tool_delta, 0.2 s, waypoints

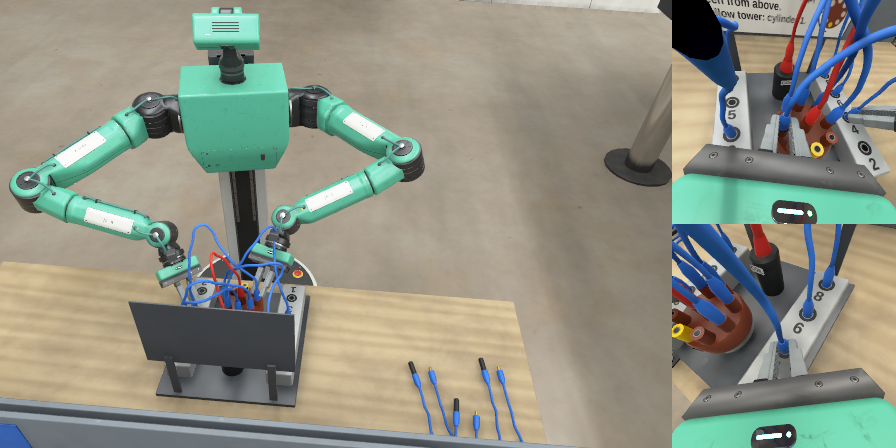R -343 1134 939, 42 70 -58, -81 0 -59, 15. L -163 1084 948, -31 56 -77, -93 0 38, 15. Base. Camera 1219, 3 66 75, 100 -4 0

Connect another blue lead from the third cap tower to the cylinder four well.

R501499499500498500485 L500499498500499500485 B500500500
